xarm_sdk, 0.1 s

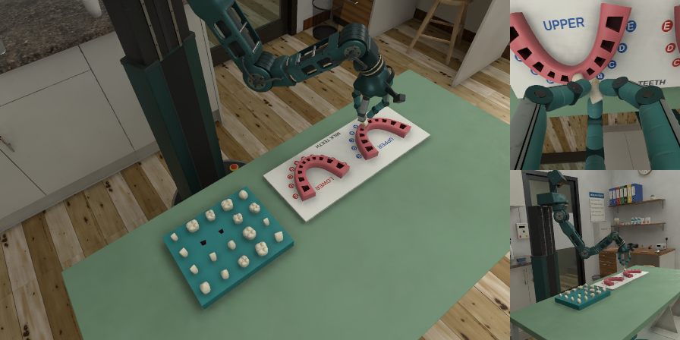R 528 140 104, 0 0 -100, -83 -56 0, 11, tips 0 -14 152, 12 7 152, -12 7 152. Base. Camera 702 -605 776, -39 48 -78, 83 56 -7
arm.set_servo_cartesian([527.9, 140.5, 103.6, 179.7, 0.1, -56.2])
arm.set_gripper_position(66)
arm.move_thumb(0.0, -14.0, 152.0)
arm.move_index(12.2, 7.0, 151.5)
arm.move_middle(-12.2, 7.0, 151.8)
base.move(0.0, 0.0, 0.0)

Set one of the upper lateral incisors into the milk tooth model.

arm.set_servo_cartesian([528.6, 148.3, 99.1, 180.2, 0.3, -55.8])
arm.set_gripper_position(0)
arm.move_thumb(0.0, -8.1, 149.0)
arm.move_index(5.0, 2.5, 147.8)
arm.move_middle(-4.7, 2.4, 147.8)
